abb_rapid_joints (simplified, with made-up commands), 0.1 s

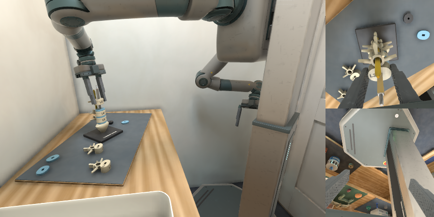R joints 44 -13 147 130 -44 -99 -56, 45 -220 767, -10 52 -85, -99 0 12, 128. L joints 81 67 -96 95 -87 85 41, 518 478 991, -20 -5 -98, 22 -98 0, 46. Torso joints 845. Base. Camera -235 793 1192, 68 -67 -31, -71 -71 -2
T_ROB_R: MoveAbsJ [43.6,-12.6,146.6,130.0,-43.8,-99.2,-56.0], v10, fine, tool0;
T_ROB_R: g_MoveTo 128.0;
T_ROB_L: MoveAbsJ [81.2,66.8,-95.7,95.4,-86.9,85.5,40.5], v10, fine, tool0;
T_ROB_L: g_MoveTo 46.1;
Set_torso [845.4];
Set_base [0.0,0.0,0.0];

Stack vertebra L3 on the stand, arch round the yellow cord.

T_ROB_L: MoveAbsJ [79.3,66.2,-96.1,94.4,-87.8,83.3,40.1], v150, fine, tool0;
T_ROB_L: g_MoveTo 36.2;
